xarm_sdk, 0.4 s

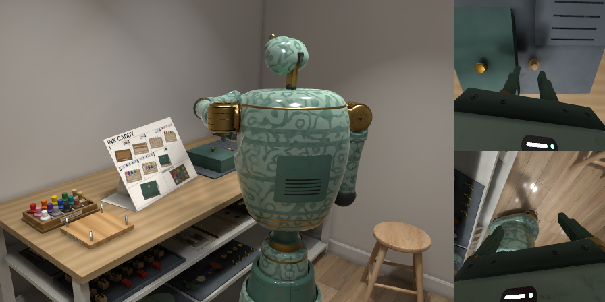R 351 -216 691, 0 0 -100, 0 -100 0, 110. L 647 154 962, 15 10 -98, 53 -85 0, 36. Base. Camera -1333 388 1573, 94 -11 -32, -11 -99 2
right.set_servo_cartesian([350.9, -215.8, 690.9, 179.9, 0.2, 0.0])
right.set_gripper_position(850)
left.set_servo_cartesian([646.7, 153.5, 962.2, -179.8, -10.3, 32.3])
left.set_gripper_position(281)
base.move(0.0, 0.0, 0.0)

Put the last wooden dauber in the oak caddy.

right.set_servo_cartesian([350.8, -215.7, 690.8, 179.9, 0.2, 0.0])
left.set_servo_cartesian([660.0, 141.5, 933.1, -180.1, -11.6, 29.1])
base.move(-0.1, 0.1, 0.0)
